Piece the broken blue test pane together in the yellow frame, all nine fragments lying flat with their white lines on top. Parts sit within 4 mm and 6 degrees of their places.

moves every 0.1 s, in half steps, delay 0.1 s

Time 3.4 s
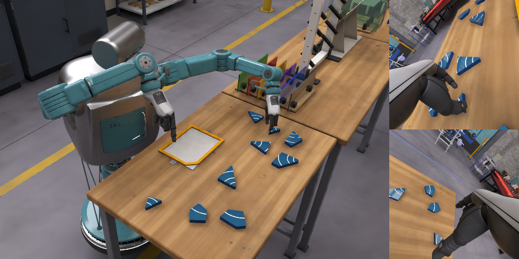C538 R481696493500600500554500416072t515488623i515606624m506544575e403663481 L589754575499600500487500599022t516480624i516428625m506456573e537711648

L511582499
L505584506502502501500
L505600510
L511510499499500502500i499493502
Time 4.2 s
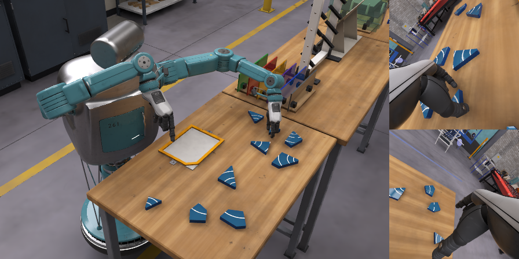C538 R480696493500600500554500416072t515488623i515606624m506544575e403663481 L592759573501600500489500599028t515484624i516426625m506456574e540710644

L497510503i499493500
Lt497496500
L500508500
L499506502i501504500
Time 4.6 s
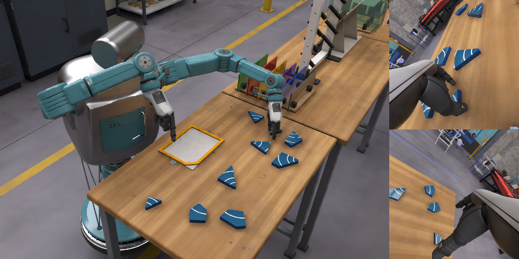C538 R481696493500600500554500416072t515488623i515606624m506544575e403663481 L592759573501600500489500599031t515482625i514417626m506456574e539710645

L499504502i501506500
L500502500t499498500
L500500500
R502500501 L500498500t499499499
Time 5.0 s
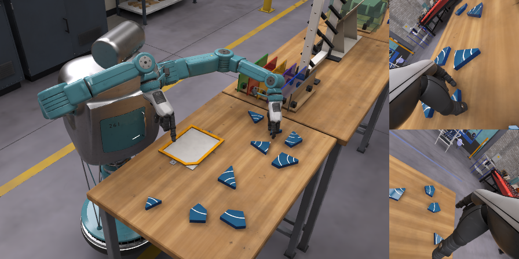C538 R481696493500600500554500416072t515488623i515606624m506544575e403663481 L592759573501600500489500599027t514481625i515422626m506456574e539710645

R499490502e499494502 L499490502t499500499e497496503
R499476504e499482504 L498476501t500501499e497488503
R497460503498500499500e497468510 L498460501t501503500e498472501
R497450503e496460513 L498446499498500499500e500462500
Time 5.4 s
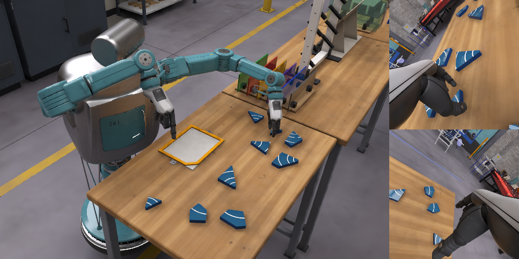C538 R481692493500600500554500416072t515488623i515606624m506544575e403662482 L592756573501600499489501599027t514481624i515423626m506456574e539710645

R500450500e496462513 L500448500e500462500
R502456499e497464511 L501456498t501501500e500462500
R501458498e497464510 L500458500e500458500
R500458500e495462509 L500456500e500448500
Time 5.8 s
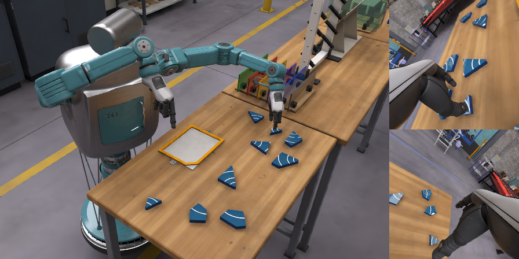C538 R481682493500600499554499416072t515488623i515606624m506544575e402653485 L592745573501600499489501599029t515483624i515423626m506456574e539702645

R500458500e495460511 L500456500e500440500
R501462498e495462509 L500460500e500440500
R501460496e495462509 L500462500e500434500
R503464497e495462509 L501462498e501416498
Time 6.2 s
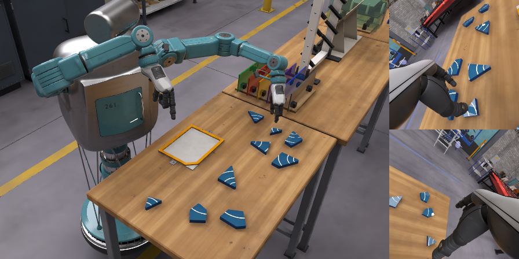C538 R480673493500600499554499416072t515488623i515606624m506544575e401645487 L592736573501600499489501599029t515483624i515423626m506456574e539690646

R501476498e496470505 L500476500502500501500e502408492
R501492498502500501500 Le502442492
L502500499
hold
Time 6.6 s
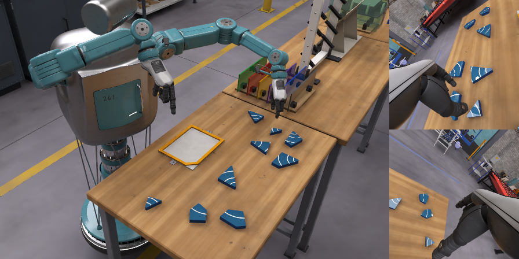C538 R481670493500600500554500416072t515488623i515606624m506544575e401639488 L591732573501600500489500599029t515483624i515423626m506456574e539674645

hold
hold
L496500501500498500500
L486504498499488502500t500506500i500495499e492562520
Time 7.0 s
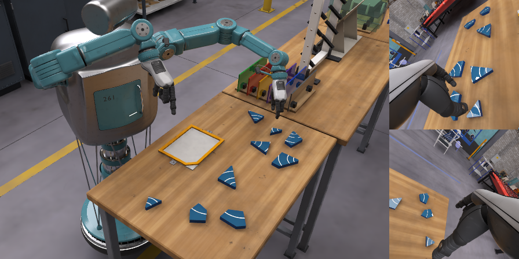C538 R481669493500600500554500416072t515488623i515606624m506544575e401640488 L592732573501600499489501599029t515483624i515423626m506456574e539674644

L475508494499476502500i500494499e482600526
L463512491500462500500i500495500e472600529
R500500500 L451512489502450499500e468578528
L439516488502438501500e468556528
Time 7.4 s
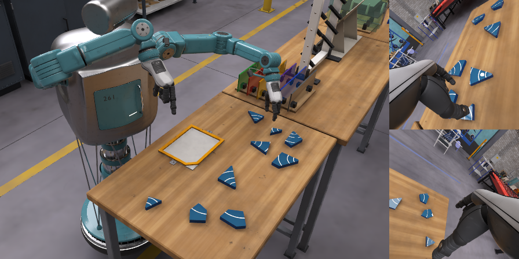C538 R481669493500600500554500416072t515488623i515606624m506544575e401639488 L585734571500600500469500595037t515489624i515417625m506456574e536690649

L431518485500430500500e472542525
L429522493500420500500
L436522504500410500500
L456522522498406499500
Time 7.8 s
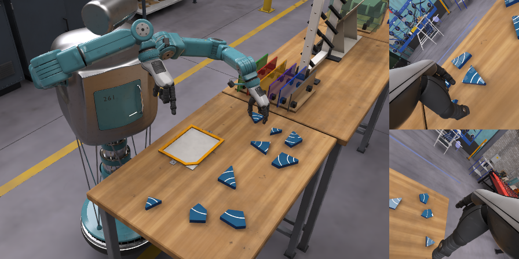C538 R481669493500600500554500416072t515488623i515606624m506544575e401640488 L571738570500600501425500567038t515489624i515417626m506456574e530700654

L478522544498406499500
L502524568498406501500e498504499
L522524584499408502500e494506505
L537524593502416501500e490514505
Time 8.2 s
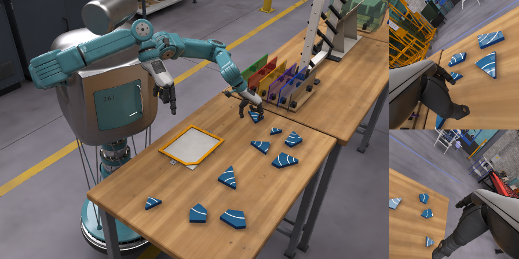C538 R481669493500600500554500416072t515488623i515606624m506544575e401640488 L568743580500600499400500506038t515489624i515417626m506456574e529702654

L541522592502424501500e486522504
L538522581502436501500e488518505
L532520568502446501500e493512502
L525522549502460501500e496508499
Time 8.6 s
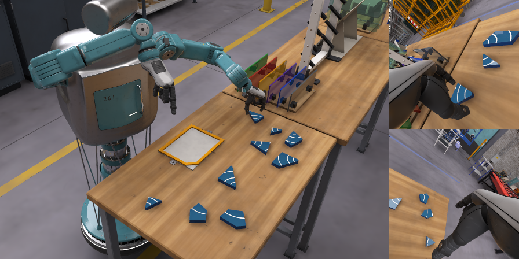C538 R481669493500600500554500416072t515488623i515606624m506544575e401639488 L575747598500600499410500456038t515489624i515417626m506456574e526707655

L517522534500474500500e496508499
L509516517500488500500
hold
hold
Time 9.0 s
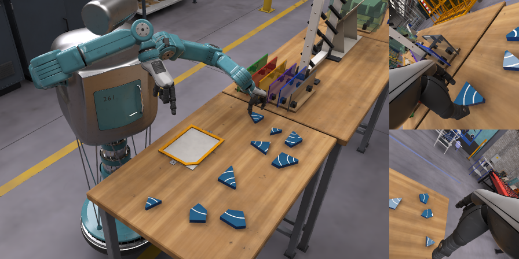C538 R481669493500600500554500416072t515488623i515606624m506544575e401640488 L578751604500600499419500442038t515489624i515417626m506456574e525708655

hold
L500508500
L501518498
L501526498
L501526498
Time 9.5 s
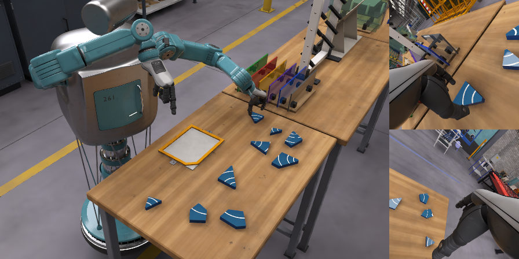C538 R481669493500600500554500416072t515488623i515606624m506544575e401640488 L578753604500600500418500442038t515489624i515417626m506456574e525709655

L500522500
L500516500
hold
hold
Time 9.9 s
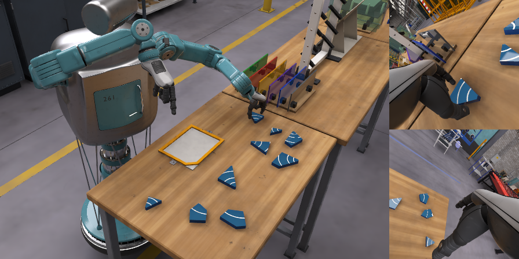C538 R481669493500600500554500416072t515488623i515606624m506544575e401640488 L578757603500600500418500442038t515489624i515417626m506456574e524710655

L500500500
Lt500493500i500505500
Lt500487500i500511500
Lt500488500i500512500
Lt500498500i500502500
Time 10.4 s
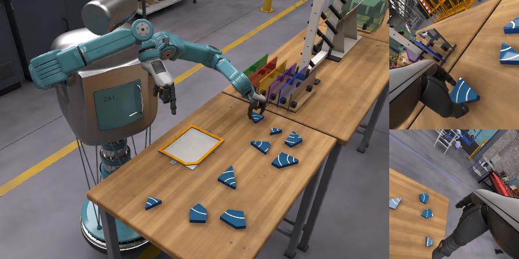C538 R481669493500600500554500416072t515488623i515606624m506544575e401640488 L578758603500600500418500442029t515483624i515422626m506456574e524710654

Lt501496499i501505499m500500498
Lt501491498i501510498m500500497
Lt501489498i501512498m500500497
Lt500487498i501513498m500500497
Lm500500497
Lt501487498i502513498m500500497
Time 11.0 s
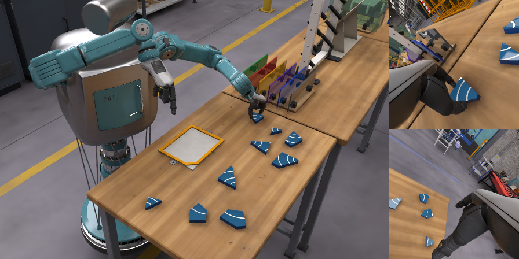C538 R481669493500600500554500416072t515488623i515606624m506544575e401640488 L578758603500600500418500442022t515479624i515427625m506456570e524710655

Lm500500497
hold
Li501513497m500500497
L500498500
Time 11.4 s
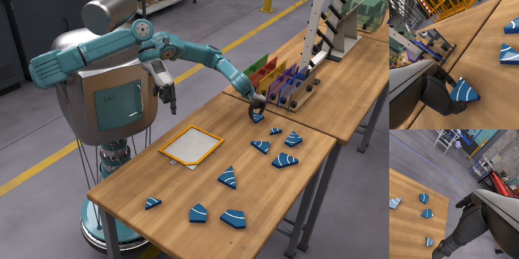C538 R481669493500600500554500416072t515488623i515606624m506544575e401640488 L578757603500600500418500442022t515478624i516427626m506456567e524710655

L500482500m500500497
L497466497502502501500
L485456481502514501500
L470456462500528500500t501486497m500499499
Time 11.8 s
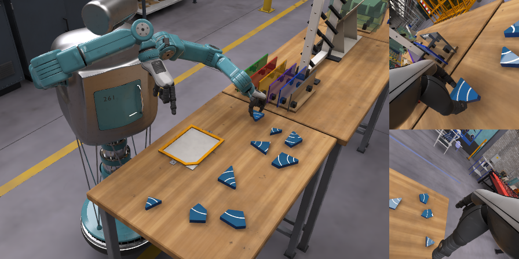C538 R481669493500600500554500416072t515488623i515606624m506544575e401640488 L578753603500600500418500443022t515479624i515427625m506456563e525709655

L453466442500544500500e508482502
L439480425500556500500e510478501
L426492413500566500500e514478496
L420498405499572502500e521474487
